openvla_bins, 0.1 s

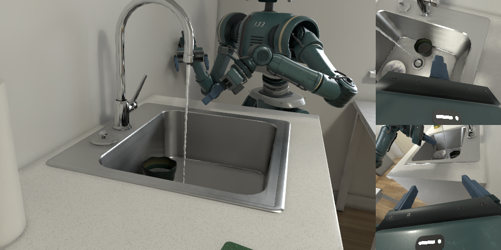R 19 -234 1335, 10 67 -73, -99 5 -9, 110. L 56 -75 1006, -76 65 11, 5 -10 99, 0. Camera 505, 4 -94 -34

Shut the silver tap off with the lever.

128 128 128 128 128 128 255 113 126 121 121 132 121 0
